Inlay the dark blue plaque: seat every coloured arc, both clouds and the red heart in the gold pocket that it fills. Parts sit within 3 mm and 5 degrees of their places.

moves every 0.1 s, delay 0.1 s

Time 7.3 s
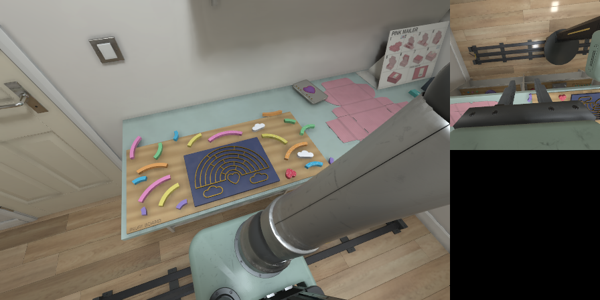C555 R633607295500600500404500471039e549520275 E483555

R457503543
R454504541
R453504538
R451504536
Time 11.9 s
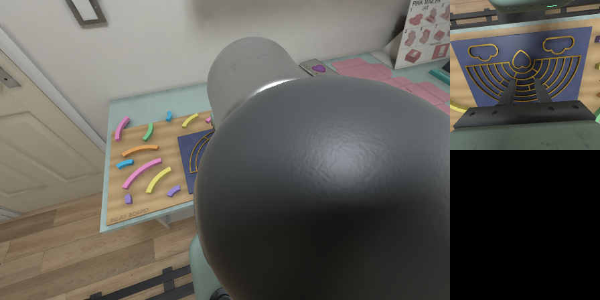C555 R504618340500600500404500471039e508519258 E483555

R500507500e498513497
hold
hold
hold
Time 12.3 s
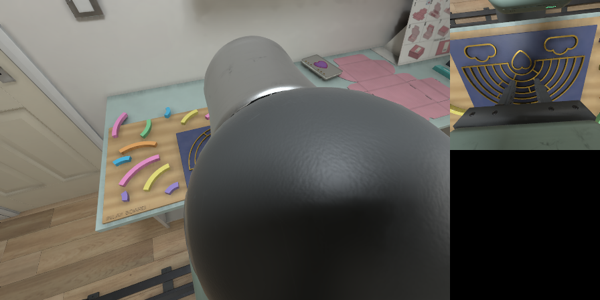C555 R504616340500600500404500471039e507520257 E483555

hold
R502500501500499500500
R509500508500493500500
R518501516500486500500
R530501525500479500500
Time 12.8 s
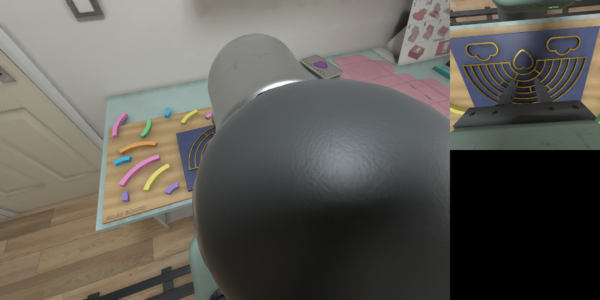C555 R506616341500600500406500467039e509520259 E483555

R538500531500473500500
R544500535500469500500
R546500537501468500500
R547500539501471499500
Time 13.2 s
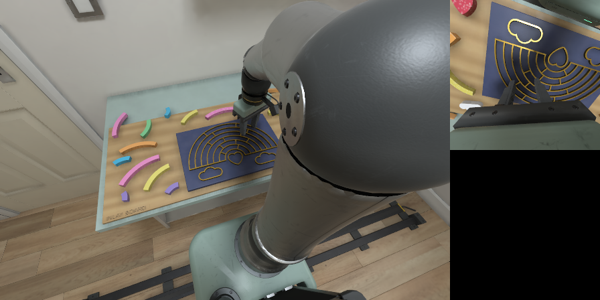C555 R522616354499600500426499433039e521518273 E483555

R547501539500476499500
R546502538500483500500
R545504537501490500500e537512533
R540506534501495499500e535513529
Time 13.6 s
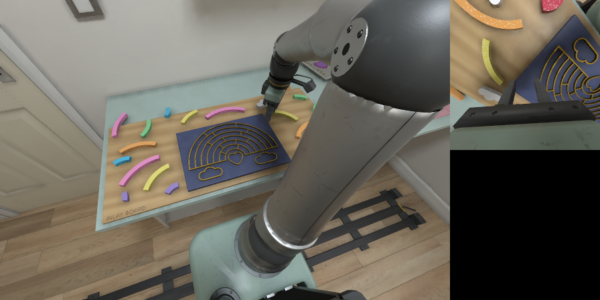C555 R542616371499600499455499410039e537520290 E483555

R534508528
R523508519
R514507512
R506504506
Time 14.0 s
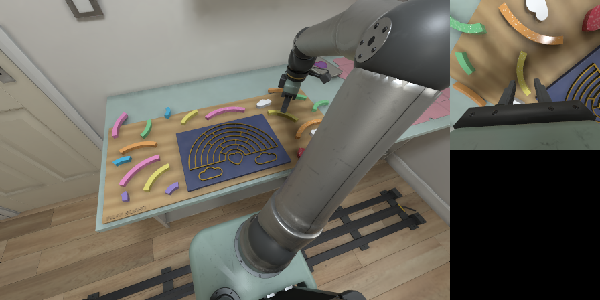C555 R558620383500600499460499408039e550526301 E483555

hold
hold
hold
hold
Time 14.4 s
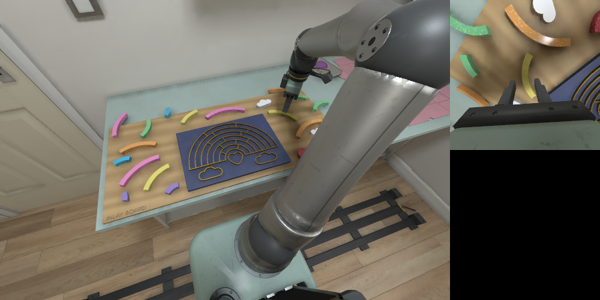C555 R559621385500600500459500409039e551527302 E483555

R500510500
R500519500
R500519500
R500514500
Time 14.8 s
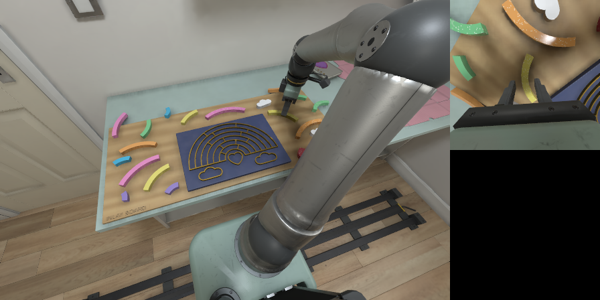C555 R559626385500600500459500409039e552527304 E483555

R500509500
R500504500
R500501500
hold
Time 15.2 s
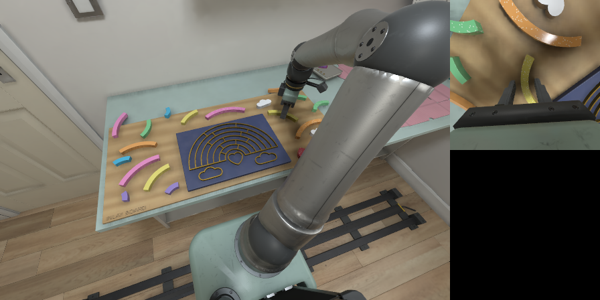C555 R559629385500600500459500409039e553528305 E483555

R500500500500500500460
hold
hold
hold
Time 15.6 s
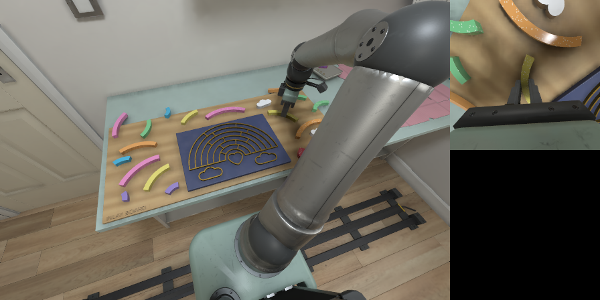C555 R559629385500600500459500409015e553528305 E483555

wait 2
R500487500
R499476499
R490477495
R479484490
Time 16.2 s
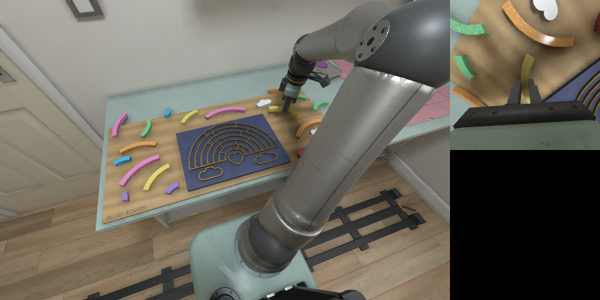C555 R559623384500600500459500409015e551527303 E483555

R467489484
R457493479
R451497476
R449499475500499500500
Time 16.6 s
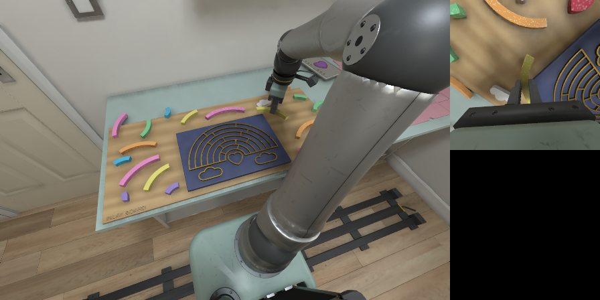C555 R542619377500600500459501409015e542522296 E483555

R449500475500492501500
R449500475499482501500
R449500475499472500500
R449501475500465500500
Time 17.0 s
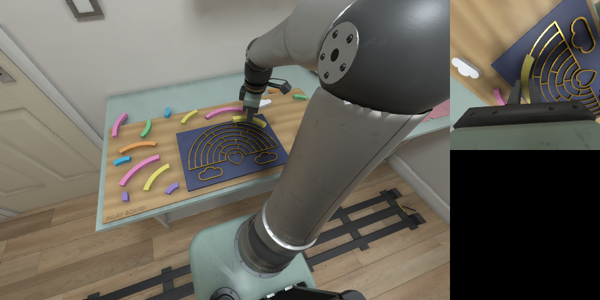C555 R519619366500600500478500402015e532519287 E483555

R455502478500465500500
R463502482500469500500
R474502487499478501500
R484502492499487501500
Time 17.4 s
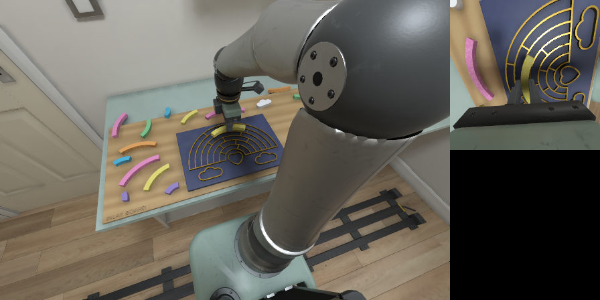C555 R501619357501600501527500404015e525518281 E483555

R493502497500494500500
R497500499500498500500
hold
hold
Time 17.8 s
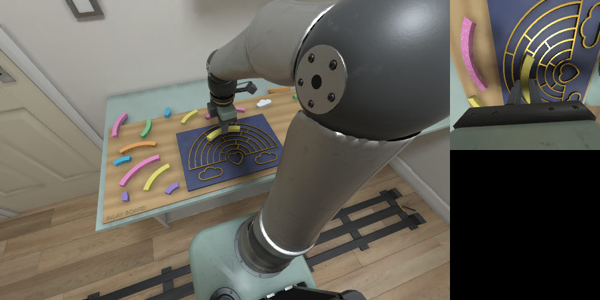C555 R498620355500600500535500406015e525518280 E483555

hold
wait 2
R503507501
R504513501500501500500
R503513501
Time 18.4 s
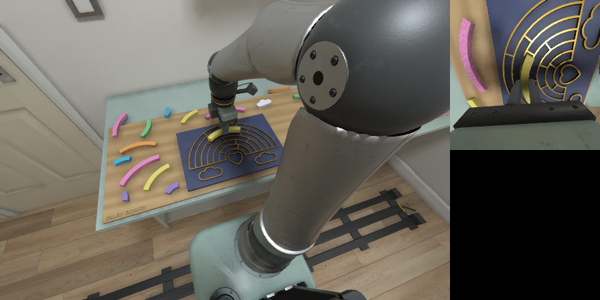C555 R499622356500600500535500406015e525518281 E483555

R501509500
R500506500
R500504500
hold
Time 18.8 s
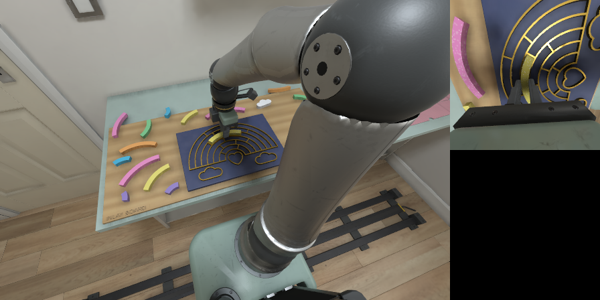C555 R499626356500600500534500406015e527519284 E483555

R500501500
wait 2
R500501500500500500510
R500501500500500500507
hold
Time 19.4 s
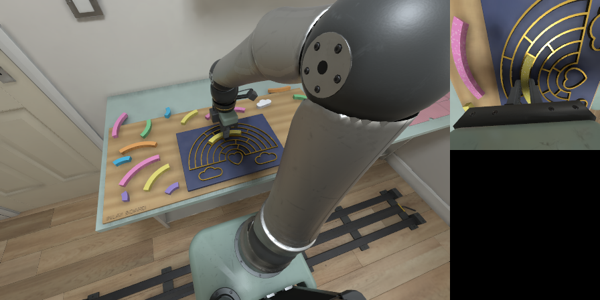C555 R499626356500600500534500406026e527519285 E483555

hold
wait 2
R500489500
R502479501500501500516
R511481504500509500500
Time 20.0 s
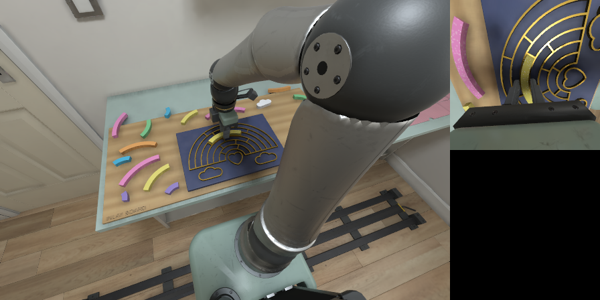C555 R499624356500600500535500406022e526518283 E483555

R522490510499518501500
R534494516499528501500
R545496520499536501500
R551498523498541501500
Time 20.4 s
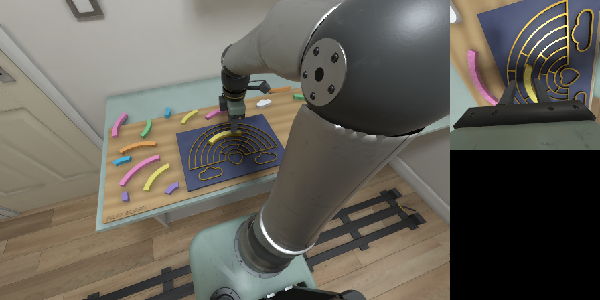C555 R508618360499600499508499400038e527518282 E483555

R553500524498543501500e524505520
R553500524498544501500
R554499524497544501500
R553500524497543500500
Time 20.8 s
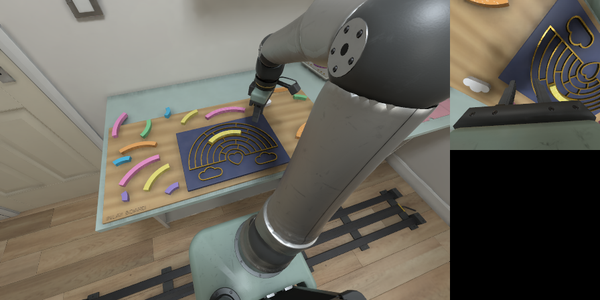C555 R532618370496600498445496416038e536520290 E483555

R554501524497544499500
R553500524496544500500
R553500525496543500500
R554501524496544499500
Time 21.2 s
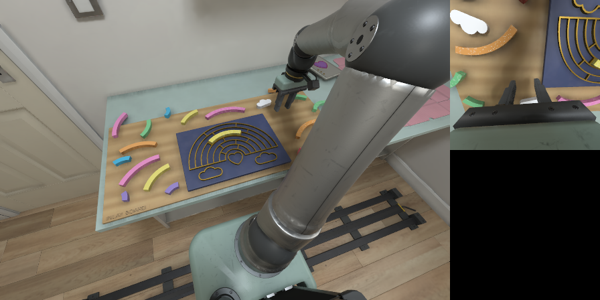C555 R556618381493600496405492470038e547525301 E483555

R554501524496544499500e525520527
R553501524495543499500e526523528
R552503524495543499500
R546506521496538499500
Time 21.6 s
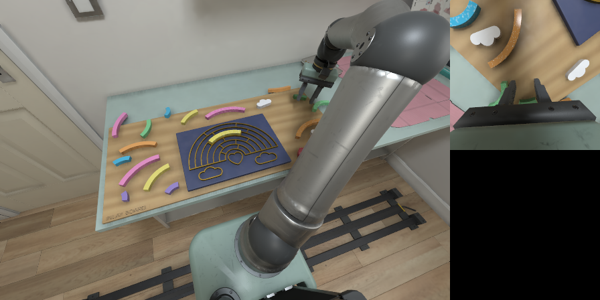C555 R580618392490599494407493537038e558534313 E483555

R538507517496531499500
R528506512497522499500
R517505508499514499500
R507502504500507499500
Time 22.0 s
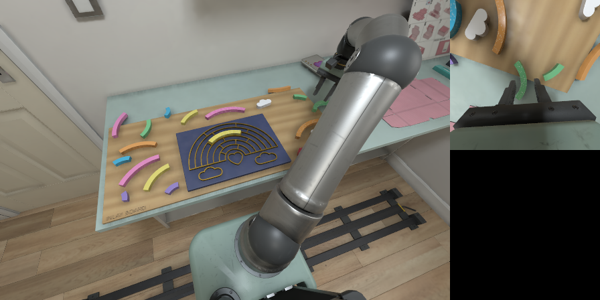C555 R597620399488599492435498576038e565545324 E483555

hold
R500500500
hold
hold
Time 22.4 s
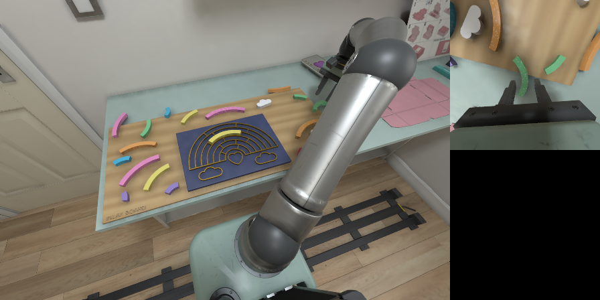C555 R600621400488599493440499580038e566546325 E483555

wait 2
R499510500499500499500
R499520499498500498500
R499520499498500498500
R500515499
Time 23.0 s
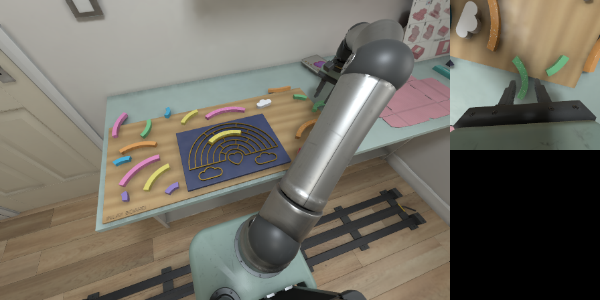C555 R599625400490599492440501580038e566547326 E483555

R499509499
R500504499
R500501500
hold
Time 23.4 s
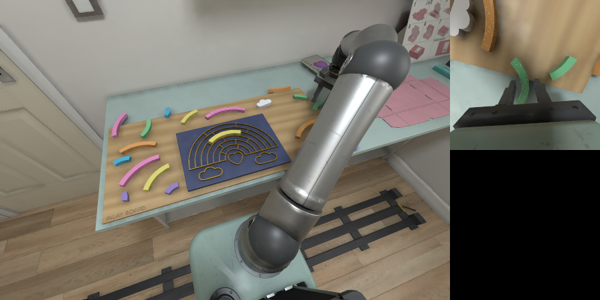C555 R599630400491599491440502580038e566547327 E483555

R500500500500500500462
hold
hold
hold
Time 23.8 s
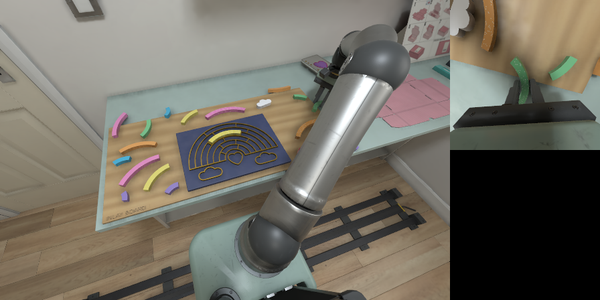C555 R599630400491599491440502580016e566547327 E483555

hold
hold
R500488500
R498476499
R489475494500498499500
